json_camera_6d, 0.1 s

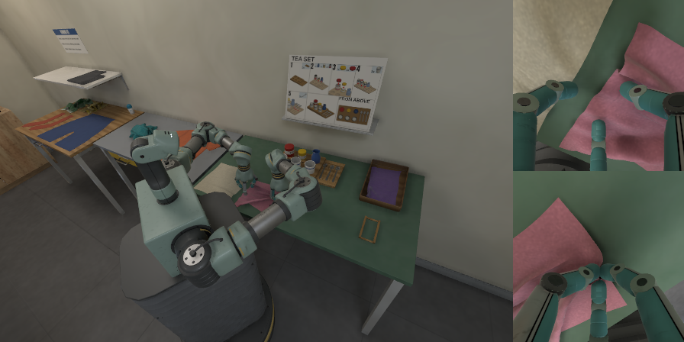R 126 137 1110, 18 78 60, -22 63 -74, 4, tips 0 -6 147, 6 6 148, -13 8 144. L -55 92 1223, 4 72 69, 88 -35 32, 52, tips 0 35 146, 29 -17 147, -29 -17 147. Base. Camera 892, -13 -74 -66
{"right": {"position": [0.126, 0.137, 1.110], "rotation": [0.957, 0.000, -0.289, -0.224, 0.631, -0.743], "gripper": 0.004, "thumb": [0.000, -0.006, 0.147], "index": [0.006, 0.006, 0.148], "middle": [-0.013, 0.008, 0.144]}, "left": {"position": [-0.055, 0.092, 1.223], "rotation": [-0.471, -0.598, 0.649, 0.881, -0.350, 0.318], "gripper": 0.052, "thumb": [0.000, 0.035, 0.146], "index": [0.029, -0.017, 0.147], "middle": [-0.029, -0.017, 0.147]}, "base": [0.000, 0.000, 0.000]}

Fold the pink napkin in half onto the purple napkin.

{"right": {"position": [0.126, 0.137, 1.110], "rotation": [0.957, 0.000, -0.289, -0.225, 0.631, -0.743], "gripper": 0.000, "thumb": [0.000, 0.001, 0.144], "index": [-0.003, -0.002, 0.142], "middle": [-0.012, 0.007, 0.144]}, "left": {"position": [-0.054, 0.094, 1.226], "rotation": [-0.471, -0.594, 0.652, 0.881, -0.351, 0.318], "gripper": 0.047, "thumb": [0.000, 0.032, 0.146], "index": [0.026, -0.015, 0.146], "middle": [-0.026, -0.015, 0.146]}, "base": [0.000, 0.000, 0.000]}
